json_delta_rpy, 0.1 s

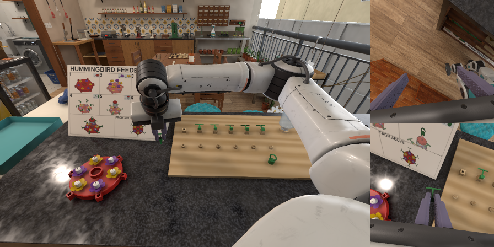R 521 -268 93, 36 -21 -91, -50 -86 0, 11. L 352 408 278, 0 0 -100, 0 -100 0, 128. Base. Head -40 34. Camera 137 -57 438, 63 -53 -56, -65 -76 0

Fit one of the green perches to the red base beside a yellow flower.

{"right": {"position": {"x": 4.7, "y": 24.1, "z": -0.1}, "rotation": {"roll": -0.2, "pitch": 0.0, "yaw": 2.0}, "grip": 0.00}}
